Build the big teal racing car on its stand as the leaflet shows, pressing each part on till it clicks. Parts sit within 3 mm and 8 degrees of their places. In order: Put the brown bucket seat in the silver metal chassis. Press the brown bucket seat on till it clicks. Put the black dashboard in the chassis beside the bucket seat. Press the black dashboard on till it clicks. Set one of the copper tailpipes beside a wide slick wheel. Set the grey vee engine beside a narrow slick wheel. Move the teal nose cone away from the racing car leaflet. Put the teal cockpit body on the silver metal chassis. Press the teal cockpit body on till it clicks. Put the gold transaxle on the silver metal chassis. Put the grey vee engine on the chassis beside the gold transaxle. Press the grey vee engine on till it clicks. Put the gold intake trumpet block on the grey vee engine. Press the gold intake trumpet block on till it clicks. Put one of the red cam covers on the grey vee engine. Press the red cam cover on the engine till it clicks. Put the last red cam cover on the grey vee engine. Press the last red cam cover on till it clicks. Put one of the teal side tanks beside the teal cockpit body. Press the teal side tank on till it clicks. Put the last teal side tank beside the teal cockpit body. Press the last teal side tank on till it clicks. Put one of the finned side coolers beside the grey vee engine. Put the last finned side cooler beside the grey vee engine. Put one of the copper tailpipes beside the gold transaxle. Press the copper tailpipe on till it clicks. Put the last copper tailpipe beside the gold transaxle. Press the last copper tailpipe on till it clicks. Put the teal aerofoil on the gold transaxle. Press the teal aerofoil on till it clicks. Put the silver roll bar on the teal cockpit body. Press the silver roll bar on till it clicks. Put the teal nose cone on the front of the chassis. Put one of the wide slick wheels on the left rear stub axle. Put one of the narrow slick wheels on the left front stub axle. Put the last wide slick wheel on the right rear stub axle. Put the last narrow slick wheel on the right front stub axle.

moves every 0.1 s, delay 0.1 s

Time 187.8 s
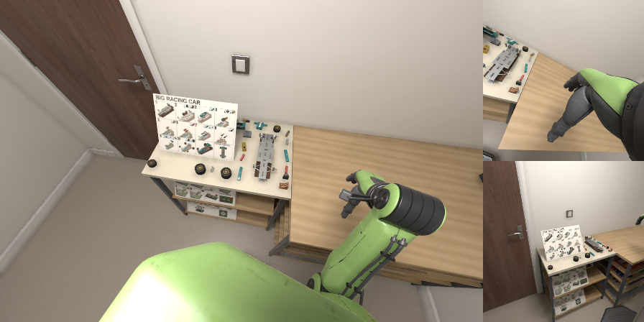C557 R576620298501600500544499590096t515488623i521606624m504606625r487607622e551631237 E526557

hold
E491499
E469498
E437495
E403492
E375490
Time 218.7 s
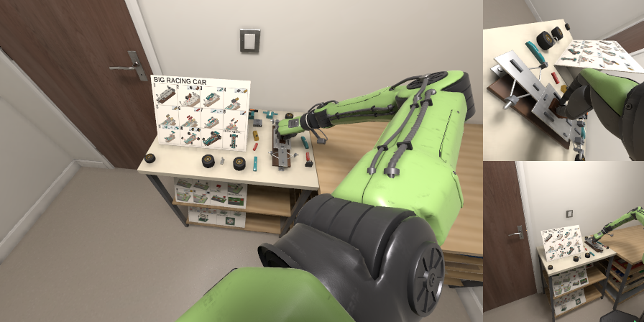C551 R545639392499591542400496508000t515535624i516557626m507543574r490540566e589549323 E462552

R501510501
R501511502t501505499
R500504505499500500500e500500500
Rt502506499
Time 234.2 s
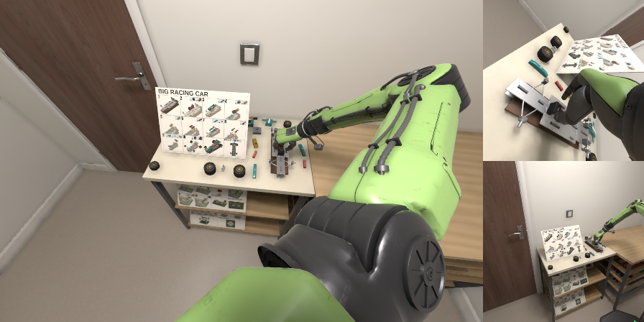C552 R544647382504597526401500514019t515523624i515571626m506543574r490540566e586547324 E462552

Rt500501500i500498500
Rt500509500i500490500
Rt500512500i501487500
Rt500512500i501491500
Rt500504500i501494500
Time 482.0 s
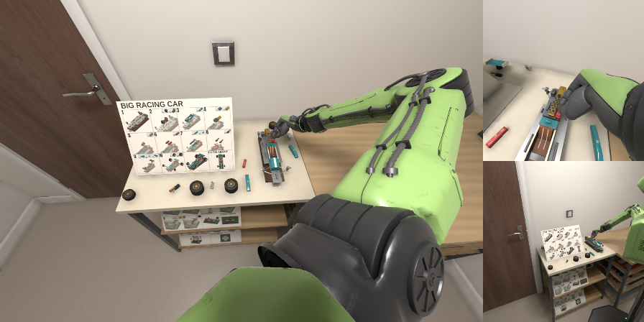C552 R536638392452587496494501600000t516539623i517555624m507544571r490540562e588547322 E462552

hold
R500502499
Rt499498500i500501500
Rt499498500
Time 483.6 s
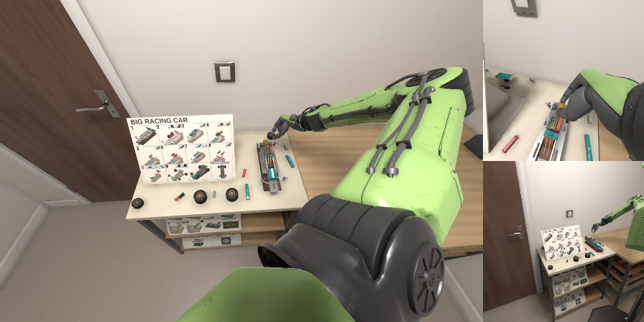C552 R535637393451587496493501600005t515532624i516561625m507544574r490540566e588547322 E462552

R501475498e500477500
R501478498e500477500
R501485497e500483500
hold
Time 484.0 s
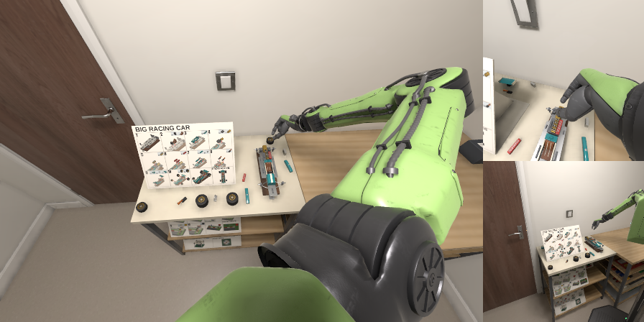C552 R536638392452587496494501600005t515532624i516561625m507544574r490540566e588548322 E462552

hold
hold
R499500501
hold
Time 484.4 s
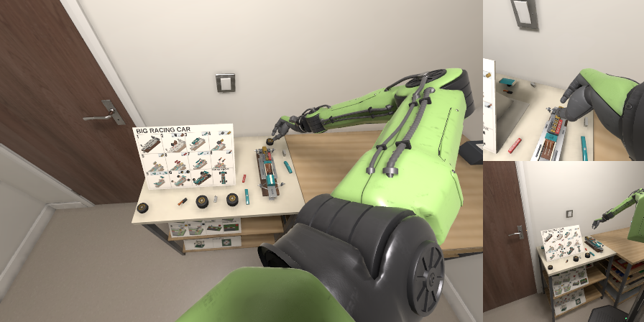C552 R536638392452587496494501600005t515532624i516561625m507544574r490540566e588548322 E462552

R497499499t500494500i500506500
R490500494t500486500i500514500
R480501488500501500500t500479500i500521500
R470500481500502500500
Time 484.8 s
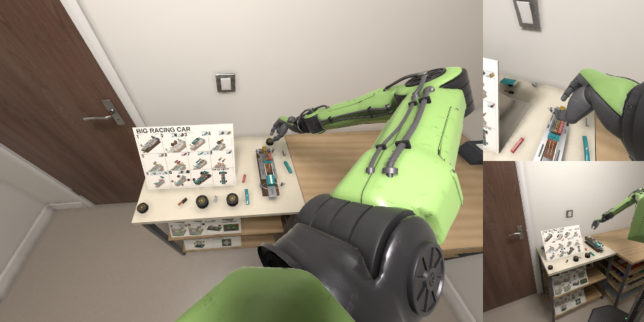C552 R532638390452587496494501600024t515520624i516574625m507544574r490540566e587547322 E462552

R465498475500502501500
R464496470500502501500
R465494467501502501500
R468493465501502501500
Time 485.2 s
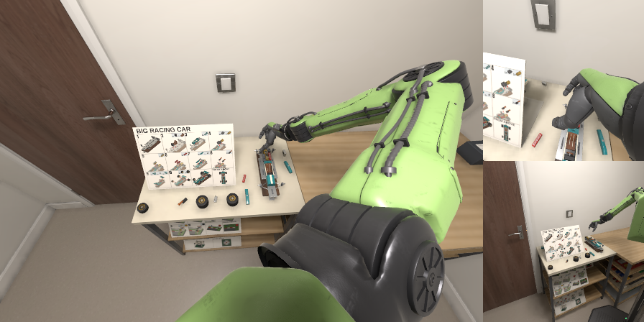C552 R518637378451587498498500600038t515511624i516583625m507544574r490540566e586545324 E462552

R472492465500502501500
R478491469500502501500
R483491473500502500500
R488493479
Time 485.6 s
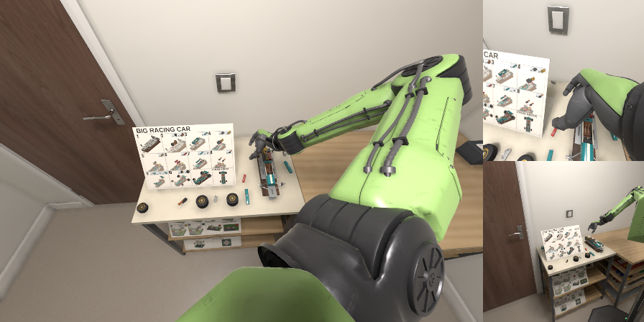C552 R508633365450587501501499600038t515510624i516583625m507544574r490540566e584543325 E462552

R492495485
R496498493
hold
R500500500
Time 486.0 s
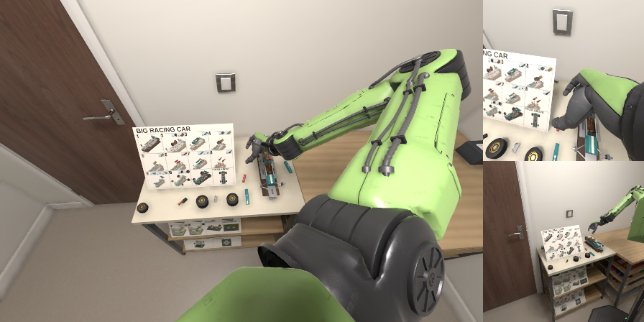C552 R506632361450587501501500600038t515510624i516583625m507544574r490540566e583542326 E462552

hold
B500500501
B500500509
B500500522
R499499500 B500500538
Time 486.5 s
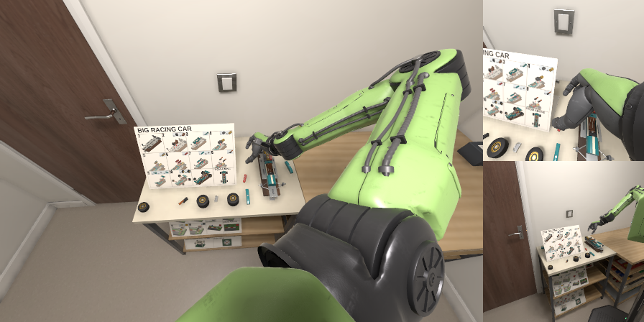C552 R506632361450587501501500600038t515510624i516583625m507544574r490540566e583542326 E462552

R498499500 B500500552
B500500563
B500500570
B500500575
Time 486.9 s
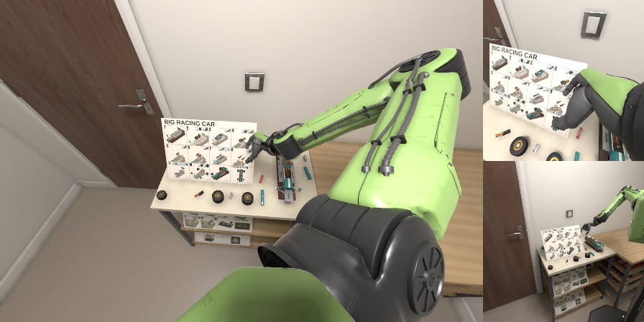C552 R506632361450587501501500600038t515510624i516583625m507544574r490540566e583542326 E462552

R499499499 B500500576
B499500575
B499500570
B500500562
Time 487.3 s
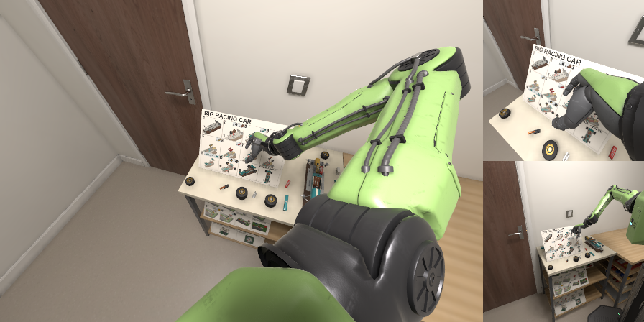C552 R505631361450587501501500600038t515510624i516583625m507544574r490540566e583541326 E462552

R501500500 B500500551
B500500538
R501500500 B499500523
B502500509
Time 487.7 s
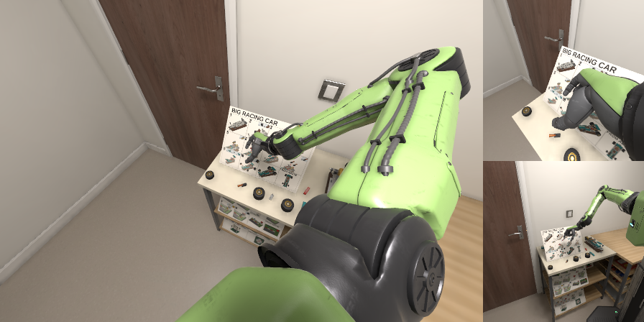C552 R506632361450587501501500600038t515510624i516583625m507544574r490540566e583541326 E462552

R502500499 B511500501
B527500498
B542500497
B551500496
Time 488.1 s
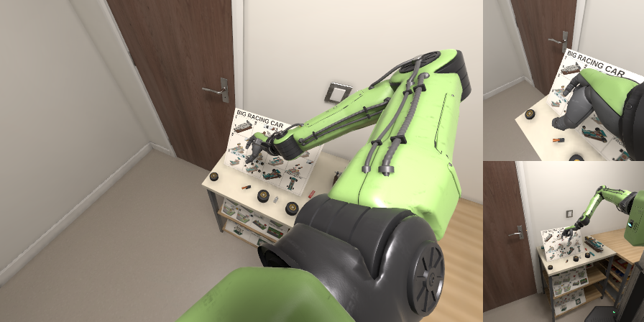C551 R505631361450587501501499600038t515510624i516583625m507544574r490540566e582542327 E462552

B552500497
B545500497
B531500498
B514500498
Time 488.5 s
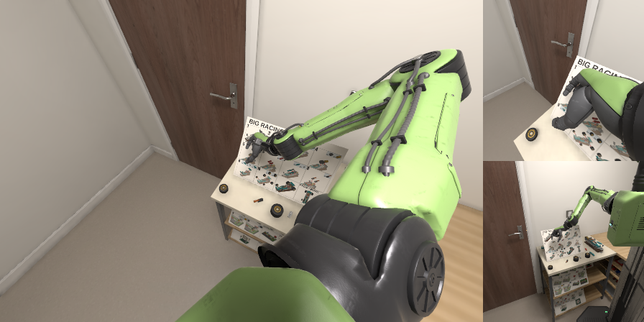C552 R506632361450587500501500600038t515510624i516583625m507544574r490540566e584542324 E462552

B503500493
B499500484
B499500472
B499500460
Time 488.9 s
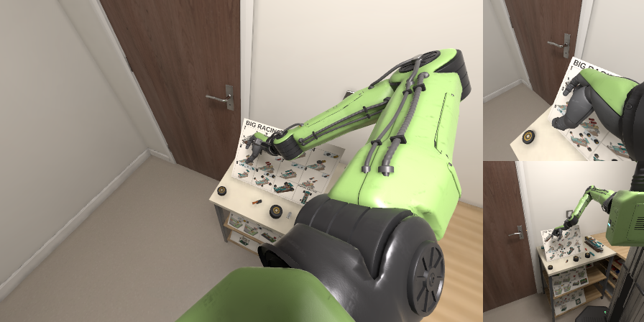C552 R506632361450587501501500600038t515510624i516583625m507544574r490540566e583542326 E462552

R500500501 B500500448
R501500500 B500500437
R502500499500501501500 B501500430
B500500424
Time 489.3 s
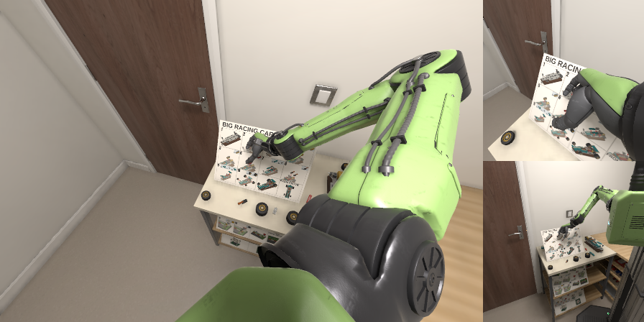C552 R506632361450587501502500600038t515510624i516583625m507544574r490540566e584542325 E462552

B500500421
B500500420
B501500420
B500500423
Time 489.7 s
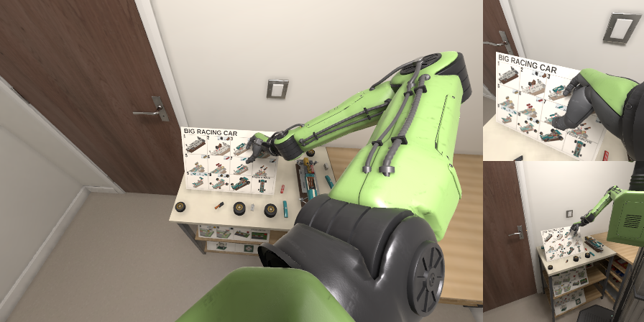C552 R506632361450586501502500600038t515510624i516583625m507544574r490540566e584543325 E462552

B500500428
B500500436
B501500444
B501500455
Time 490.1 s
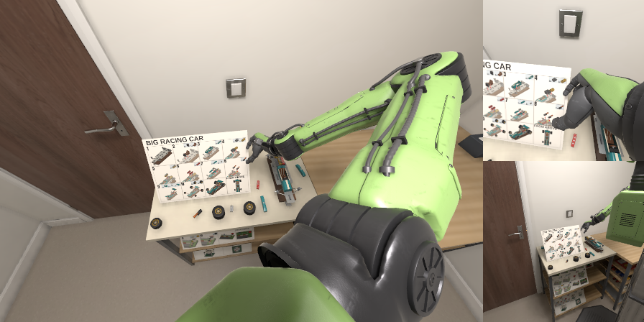C552 R506632361449586501502500600038t515510624i516583625m507544574r490540566e584543325 E462552

B500500466
R498500500 B500500480
B500500492
R498499500500499499500
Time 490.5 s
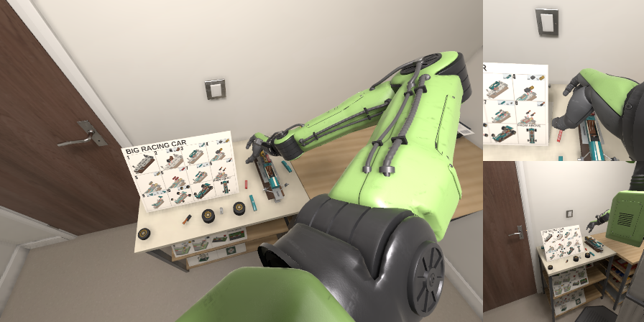C552 R506632361449586501502500600038t515510624i516583625m507544574r490540566e583542326 E462552

hold
hold
hold
hold
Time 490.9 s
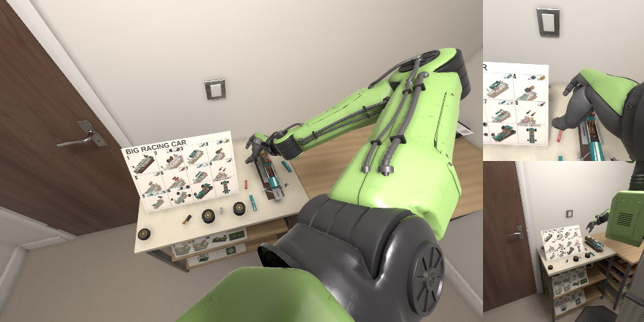C552 R506632361450587500501500600038t515510624i516583625m507544574r490540566e583542326 E462552

R500501500
R499506500e500506500
R499513500e500513500
R500519500e500519500
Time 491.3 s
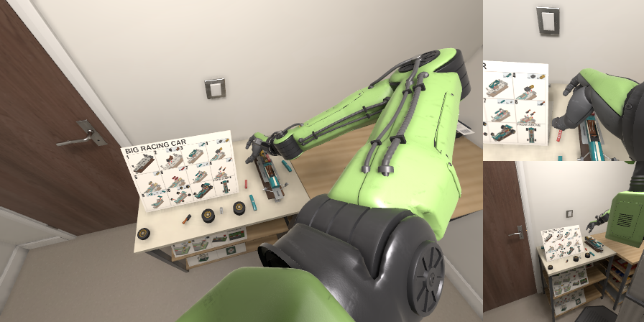C552 R506632361450587500501500600038t515510624i516583625m507544574r490540566e583542326 E462552

R500524500e499521501
R500528500e498522501
R499528500e498522501
R498526500e499522501
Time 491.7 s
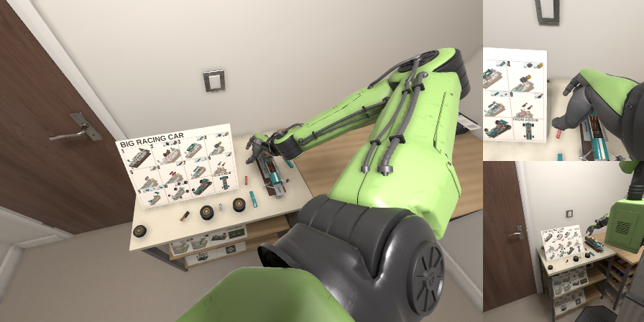C552 R506633361451587499501501600038t515510624i516583625m507544574r490540566e583542326 E462552

R498526500e499522501
R498525500e500523500
R498526500e500523500
R498525500e500523500
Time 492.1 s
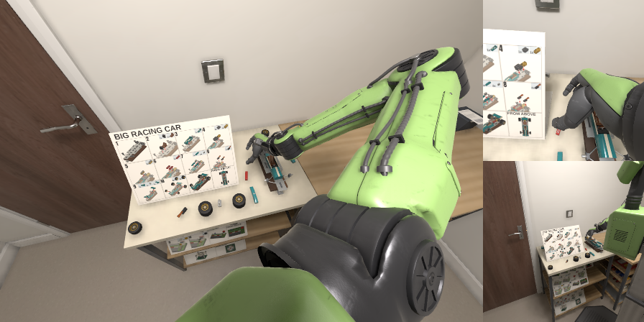C552 R506633361451587499501501600038t515510624i516583625m507544574r490540566e583542326 E462552

R498525500e500523500
R498524500e500523500
R498525500e500523500
R498525500e500523500
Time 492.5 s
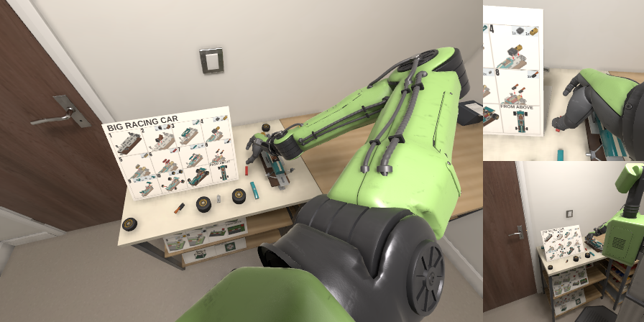C552 R506633361451587499501501600038t515510624i516583625m507544574r490540566e583542326 E462552

R498525500e500523500
R498521500e501523499
R498515500e502520499
R499508500e501511499
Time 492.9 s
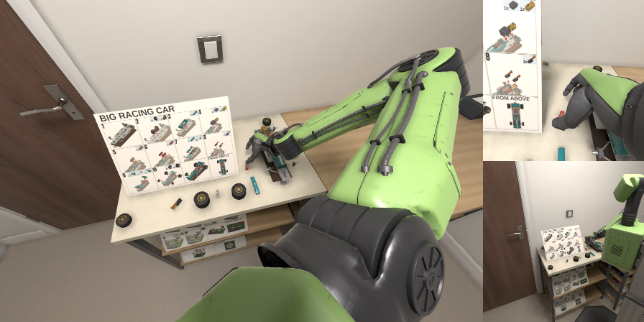C552 R506632361450587500501500600038t515510624i516583625m507544574r490540566e583541326 E462552

hold
hold
hold
hold
R501501499
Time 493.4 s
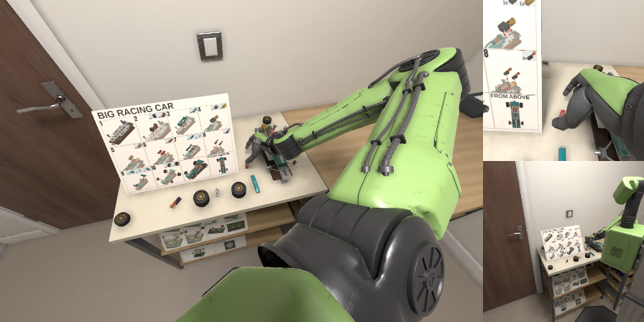C552 R506632361450587501501500600038t515510624i516583625m507544574r490540566e583542326 E462552

R501501497
hold
hold
hold
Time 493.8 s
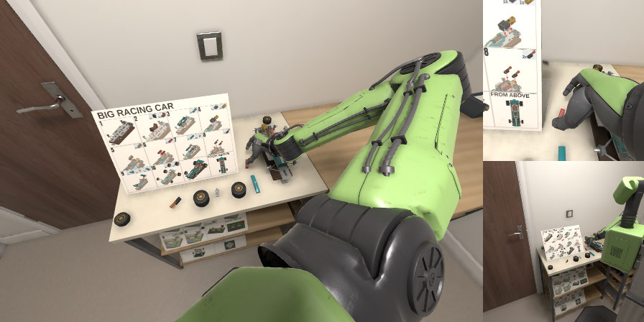C552 R506632360450587501501500600038t515510624i516583625m507544574r490540566e584542325 E462552

R500502500
R500509500e501509500
R500518500e501518500
R500525500e500523500
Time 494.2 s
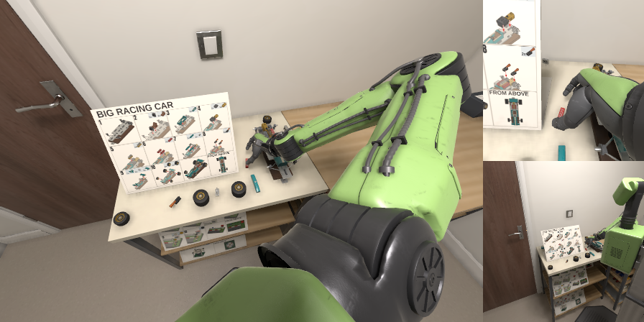C552 R506632360450587501501500600038t515510624i516583625m507544574r490540566e584543325 E462552

R500526500e499523501
R499524500e499523500
R499518500e500519500
Re500510500
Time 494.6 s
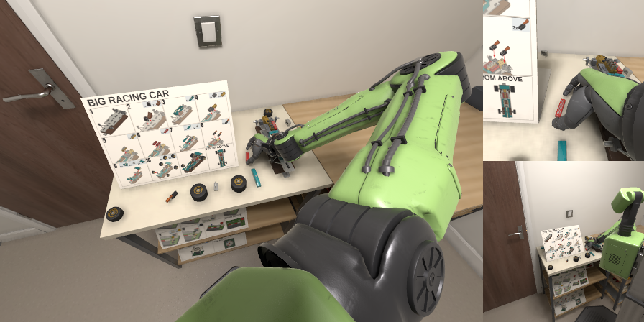C552 R506632360450587501501500600039t516510624i516583625m507544574r490540566e584542325 E462552

Ri499500500
Rt498500500i499500500
R501502500
hold
Rt498504500i499496500
Rt499505500i500495500
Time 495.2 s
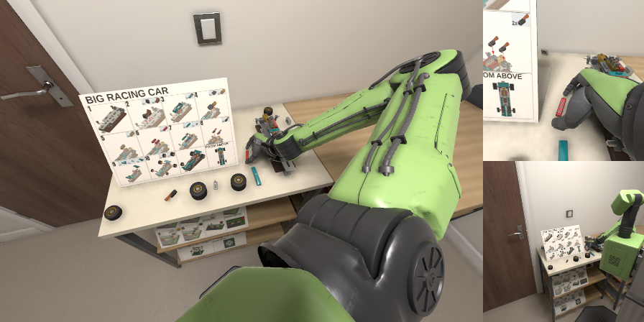C552 R506632361450587501501500600037t517511624i515582625m507544574r490540566e584542326 E462552

hold
Ri500495500
Rt499505500i500495500
hold
Rt499503500i500497500
Rt499511499i501489499m500500498r500500498
Rt499518498i501481498m500500497r500500497
Rt499521497i501479497m500500497
Rt499519496i501482496m500500497r500500497
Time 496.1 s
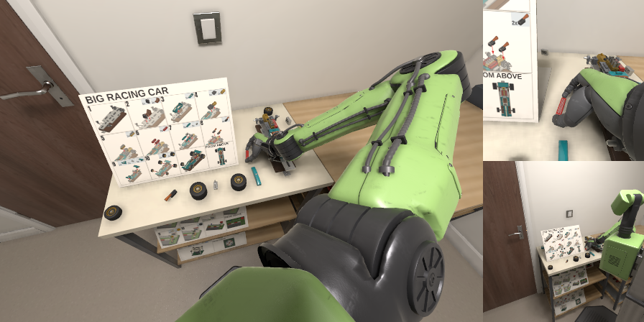C552 R506632361450587501501500600025t517519624i516574625m507544572r490540564e584542326 E462552

Rt499519496i501481496m500500497r500500497
Rt500519496m500500497
Rm500500497r500500497
hold
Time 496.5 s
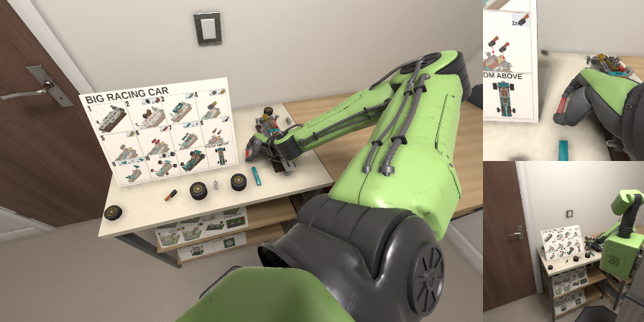C552 R506632361450587501501500600024t517520624i515573625m507544567r490541560e584542326 E462552

Rt500519496m500500497r500501497
R501499499
R501493499m500500497r500501498e500492500
R501485500t500517497i502484497r500501498e500484500
R500477500t500510498i502490498m500501498e500479500
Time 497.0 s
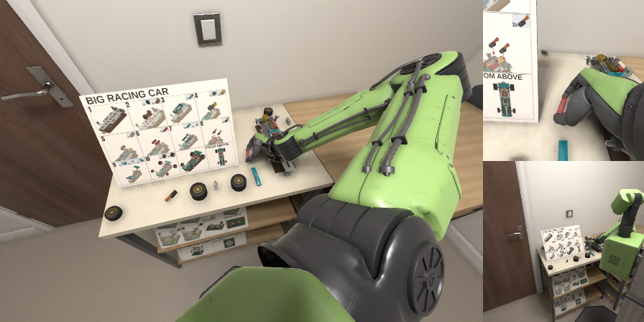C552 R506632360450587501501500600024t516520624i515573625m507544564r490542557e584541325 E462552

R500471499t500508499i502492499r500501499e501477499
R500470499e501477499
R501473500499500500500e501477499
R502474500e500477500
